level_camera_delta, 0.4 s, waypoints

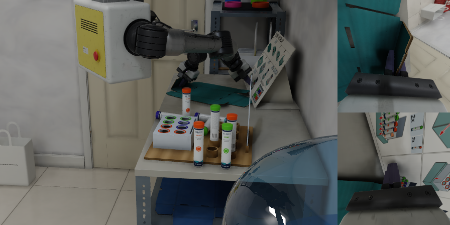R 383 620 2175, 63 75 20, 77 -64 -3, 0. L 60 641 2225, -42 85 31, -68 -52 51, 4. Base. Camera 1528, 0 34 94, 100 0 0

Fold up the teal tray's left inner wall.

R518502498501499498505 L479502465505487505496 B500500500
